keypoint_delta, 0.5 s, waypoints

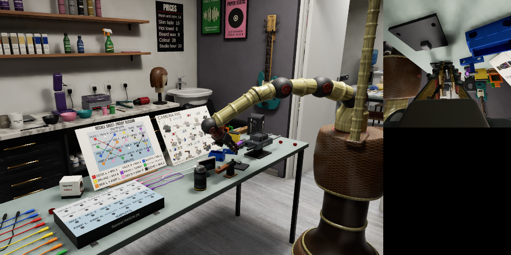R 238 550 1505, 55 64 53, -70 1 72, 13. Base. Camera 629, 0 27 96, 100 1 0

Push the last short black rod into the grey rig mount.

R507501509496501504506501494 B500500500
